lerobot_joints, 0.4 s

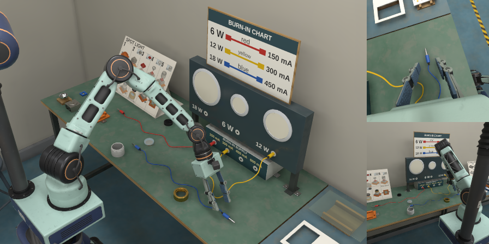R joints -14 48 -47 108 14 25 59, 468 -307 64, 1 -48 -88, -100 0 -1, 50. Torso joints 338. Base. Camera -380 -1050 1229, 54 61 -58, 74 -67 -1
{"j1.pos": -13.8, "j2.pos": 47.9, "j3.pos": -46.6, "j4.pos": 108.3, "j5.pos": 14.3, "j6.pos": 24.7, "j7.pos": 59.2, "grip.pos": 36, "t1.pos": 338.0, "forward.pos": 0.0, "left.pos": 0.0, "turn_left.pos": 0.0}

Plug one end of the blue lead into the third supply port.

{"j1.pos": -9.5, "j2.pos": 52.3, "j3.pos": -43.2, "j4.pos": 106.2, "j5.pos": 16.0, "j6.pos": 21.6, "j7.pos": 58.6, "grip.pos": 19, "t1.pos": 338.0, "forward.pos": 0.0, "left.pos": 0.0, "turn_left.pos": 0.0}
